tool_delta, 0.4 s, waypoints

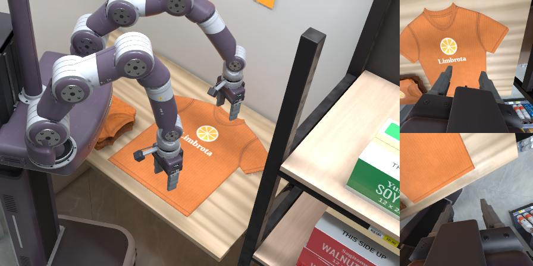R 16 1324 1047, -1 100 -1, 55 0 -84, 65. L 211 1301 1336, 1 100 2, 55 1 -84, 65. Base. Camera 1519, 7 73 68, 100 -9 0

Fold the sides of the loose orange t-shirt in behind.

R540479543500501483500 L557485549500502483500 B500500500
